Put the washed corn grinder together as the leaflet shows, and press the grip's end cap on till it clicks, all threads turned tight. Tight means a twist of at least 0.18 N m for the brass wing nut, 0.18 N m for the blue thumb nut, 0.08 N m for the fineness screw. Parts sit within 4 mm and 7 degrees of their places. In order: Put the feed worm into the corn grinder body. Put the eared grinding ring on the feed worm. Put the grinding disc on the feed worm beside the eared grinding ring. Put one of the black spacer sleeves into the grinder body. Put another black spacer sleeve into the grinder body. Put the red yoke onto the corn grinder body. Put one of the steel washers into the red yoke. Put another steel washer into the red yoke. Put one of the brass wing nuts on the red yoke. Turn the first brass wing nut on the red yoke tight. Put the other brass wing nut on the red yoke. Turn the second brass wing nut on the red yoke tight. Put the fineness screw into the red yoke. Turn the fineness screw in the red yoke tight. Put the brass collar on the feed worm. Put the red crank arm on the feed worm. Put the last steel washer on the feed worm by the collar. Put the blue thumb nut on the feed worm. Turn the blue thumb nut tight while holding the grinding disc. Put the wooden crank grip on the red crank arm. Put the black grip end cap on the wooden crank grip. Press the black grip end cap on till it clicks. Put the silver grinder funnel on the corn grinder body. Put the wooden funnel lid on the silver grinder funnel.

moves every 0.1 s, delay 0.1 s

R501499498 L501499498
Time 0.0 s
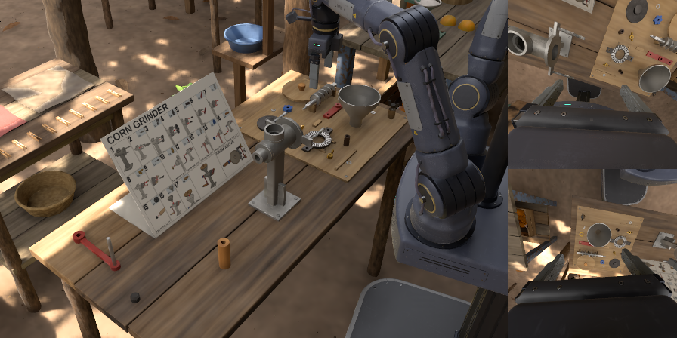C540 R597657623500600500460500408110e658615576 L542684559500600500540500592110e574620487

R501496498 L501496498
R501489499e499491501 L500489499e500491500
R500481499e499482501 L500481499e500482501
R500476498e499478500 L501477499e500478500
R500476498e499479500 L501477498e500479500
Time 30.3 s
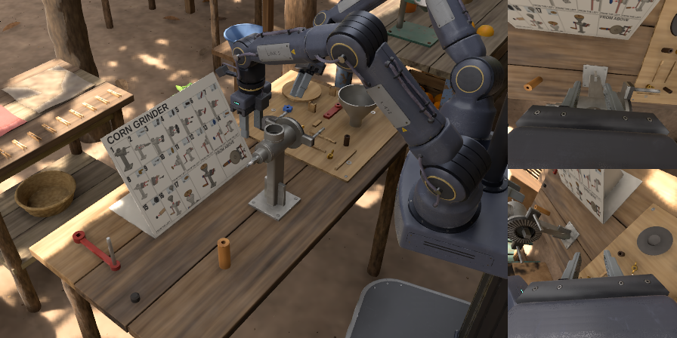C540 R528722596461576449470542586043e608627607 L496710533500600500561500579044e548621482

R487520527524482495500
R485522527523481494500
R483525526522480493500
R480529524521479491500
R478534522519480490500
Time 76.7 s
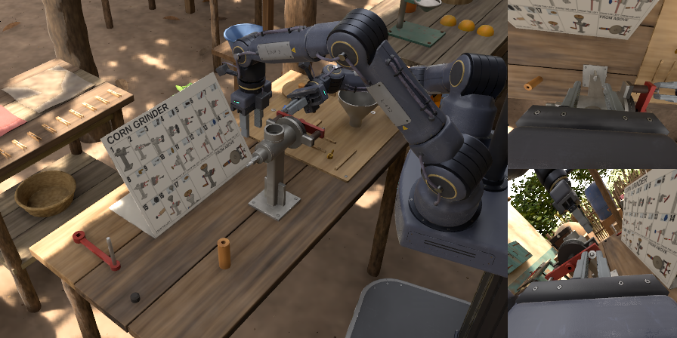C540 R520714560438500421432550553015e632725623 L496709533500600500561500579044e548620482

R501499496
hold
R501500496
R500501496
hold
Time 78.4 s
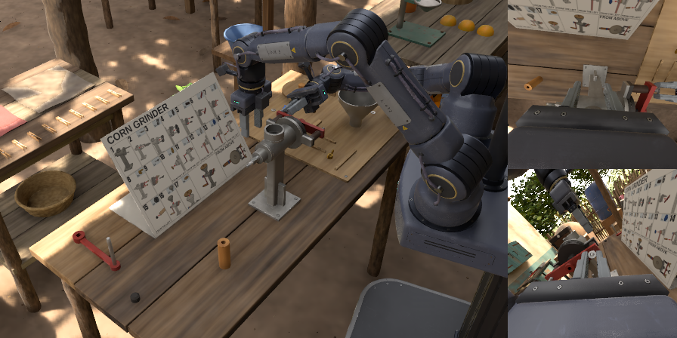C540 R520714560439500421432550553015e631725623 L496709533500600500561500579044e548620482

R502498496
R502500496
R502502496
hold
R501503496
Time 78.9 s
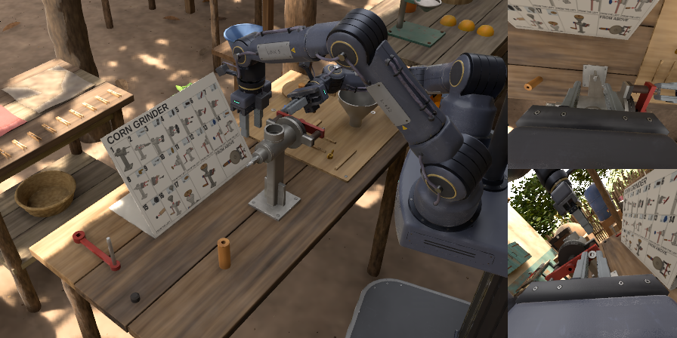C540 R520713560438500422432550554015e632725623 L496709533500600500561500579044e548620482

R500502497
R499501498
R499499498
R498499498
R499498498
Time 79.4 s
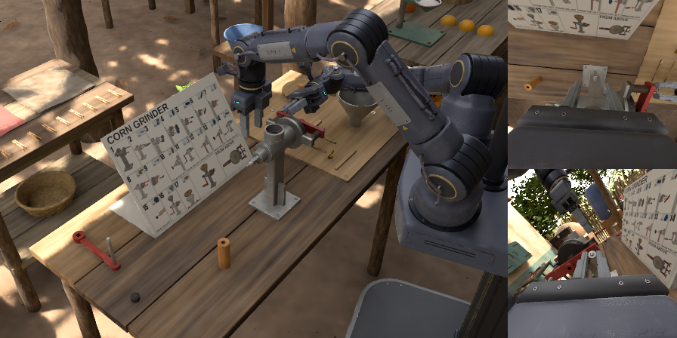C540 R520714560438500421432550553015e632726623 L496709533500600500561500579044e548620482

R500498497
hold
hold
R499499498
R499498500
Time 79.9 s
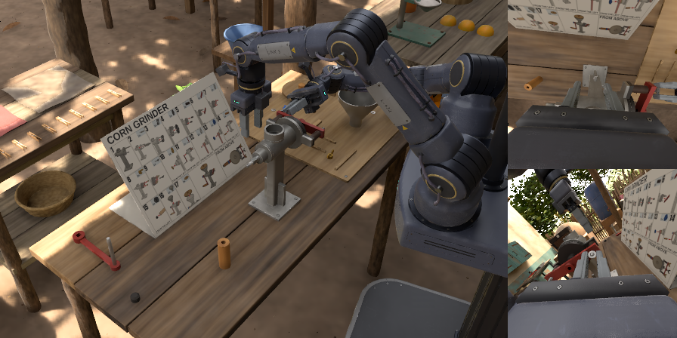C540 R520714560438500421432550553015e632725623 L496709533500600500561500579044e548620482

R499497499
R500497498
R502497497
R503499496
R503501496
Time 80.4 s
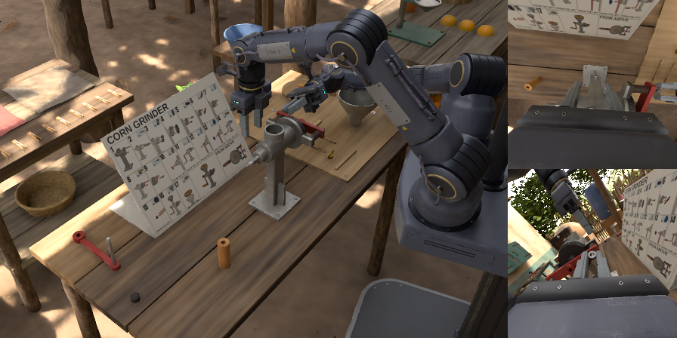C540 R520713560438500421432550553015e631725623 L496709533500600500561500579044e548620482

R503503496
R502504497
R501504498
R499503499
R499500500
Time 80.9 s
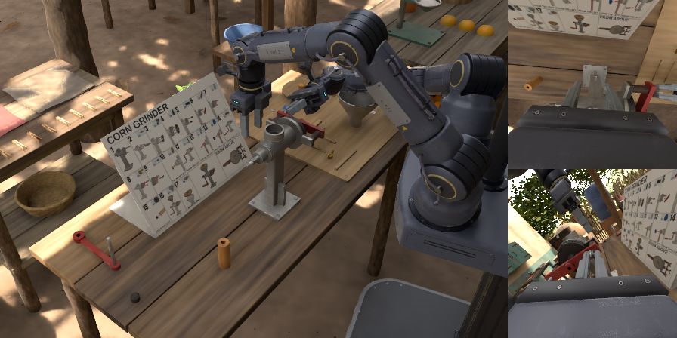C540 R520714560438500422432550554009e632726623 L496709533500600500561500579044e548620482

R498499500
R498498500
R498498499
R500498498
hold
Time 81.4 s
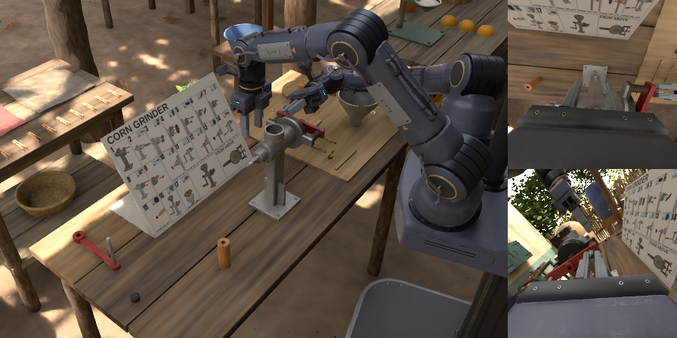C540 R520714560439500421432550553009e631725623 L496709533500600500561500579044e548620482

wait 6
R499497497
R496497494
R493497490
R493497490
hold
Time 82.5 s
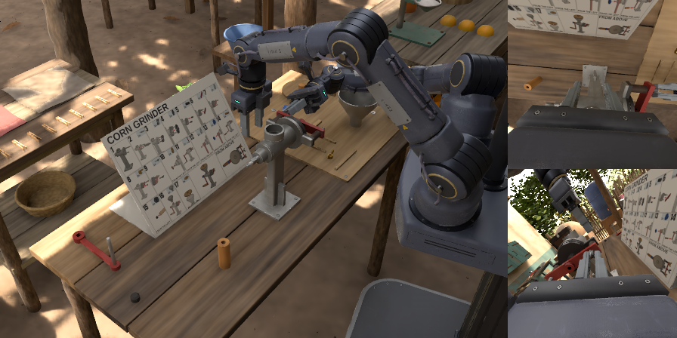C540 R520714560439501421432550553009e631725623 L497709533500600500561500579044e548620482

hold
hold
hold
hold
hold
hold
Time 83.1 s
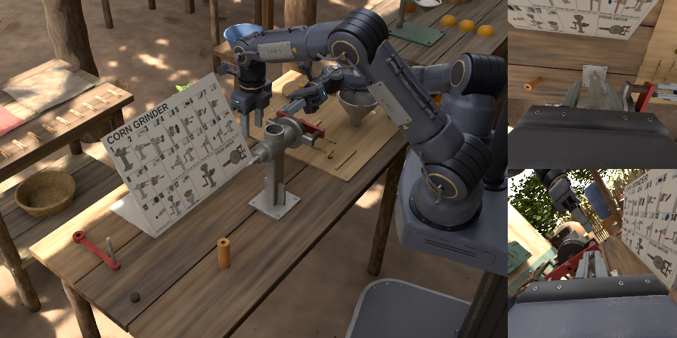C540 R520714559439501421432550553009e631725623 L496709533500600500561500579044e548620482

hold
R496497494
R498497498
R499497498
hold
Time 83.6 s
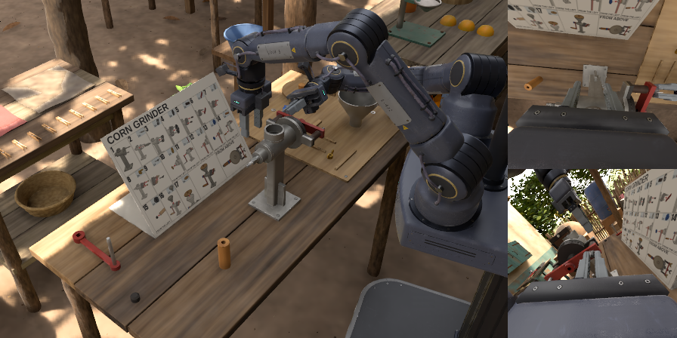C540 R520714559439501421432550553009e631725623 L496709533500600500561500579044e548620482

R499496497
R499496496
R499497496
R500497496
R500498496
R499499496
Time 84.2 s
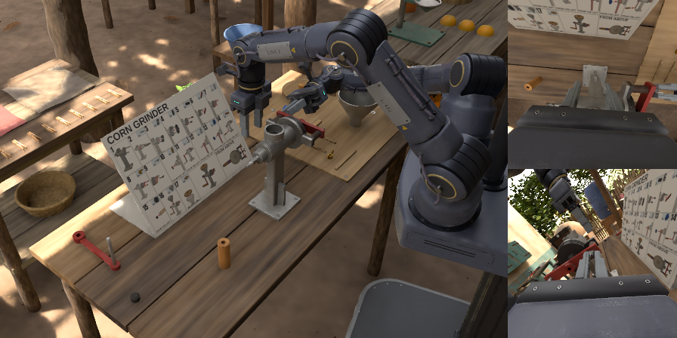C540 R520714559438501421432550553009e631725623 L496709533500600500561500579044e548620482

R499499497
R498499497
R498498497
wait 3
R499497496
hold
hold
